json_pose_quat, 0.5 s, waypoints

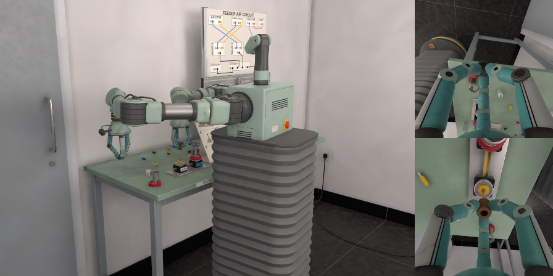R 449 34 147, 0 0 -100, -87 50 0, 18, tips 0 -16 147, 14 9 147, -15 9 146. L 469 398 175, 0 0 -100, 86 50 0, 7, tips 0 11 145, 9 -7 145, -10 -6 145. Base. Camera -776 1480 632, 57 -79 -23, -81 -59 0
{"right": {"position": [0.449, 0.034, 0.147], "rotation": [0.001, -0.499, 0.866, -0.001], "gripper": 0.018, "thumb": [0.000, -0.016, 0.147], "index": [0.014, 0.009, 0.147], "middle": [-0.015, 0.009, 0.146]}, "left": {"position": [0.469, 0.398, 0.175], "rotation": [0.001, 0.499, 0.867, 0.000], "gripper": 0.007, "thumb": [0.000, 0.011, 0.145], "index": [0.009, -0.007, 0.145], "middle": [-0.010, -0.006, 0.145]}, "base": [0.000, 0.000, 0.000]}

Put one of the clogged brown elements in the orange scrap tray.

{"right": {"position": [0.429, -0.086, 0.192], "rotation": [0.000, -0.500, 0.866, 0.000], "gripper": 0.003, "thumb": [0.000, -0.003, 0.140], "index": [-0.002, -0.002, 0.137], "middle": [0.001, -0.001, 0.137]}, "left": {"gripper": 0.024, "thumb": [0.000, -0.012, 0.130], "index": [-0.022, 0.012, 0.117], "middle": [0.022, 0.010, 0.117]}}
